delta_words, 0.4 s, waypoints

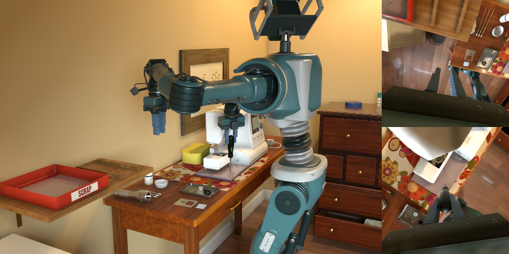R 174 432 1710, 1 96 26, 96 -8 27, 25. L -112 287 1286, 0 100 1, 48 0 88, 24. Base. Camera 1382, 0 21 98, 100 2 0

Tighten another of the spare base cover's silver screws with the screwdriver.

R left 1 down 1 near 2 ccw 49 tipright 13 close 25 L right 0 open 1 B500500500
